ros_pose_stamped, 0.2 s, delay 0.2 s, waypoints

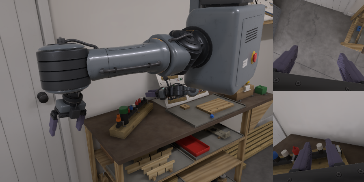R 555 -277 144, 95 22 -21, 22 -98 -2, 34. L 407 433 269, 31 15 -94, -15 -97 -21, 94. Base. Camera -290 824 692, 61 -71 -36, -77 -64 -5
right_pose: {position: {x: 0.5550, y: -0.2768, z: 0.1441}, orientation: {x: -0.774, y: -0.079, z: -0.623, w: 0.078}}
right_gripper: {position: 0.0345}
left_pose: {position: {x: 0.4067, y: 0.4330, z: 0.2694}, orientation: {x: -0.981, y: 0.088, z: -0.148, w: 0.092}}
left_gripper: {position: 0.0940}
base: {forward: 0.0000, left: 0.0000, turn_left: 0.000}

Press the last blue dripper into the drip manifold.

right_pose: {position: {x: 0.4117, y: -0.3328, z: 0.1498}, orientation: {x: -0.791, y: 0.244, z: -0.524, w: 0.202}}
left_pose: {position: {x: 0.4055, y: 0.4320, z: 0.2697}, orientation: {x: -0.981, y: 0.088, z: -0.148, w: 0.093}}
base: {forward: 0.0004, left: 0.0004, turn_left: 0.000}
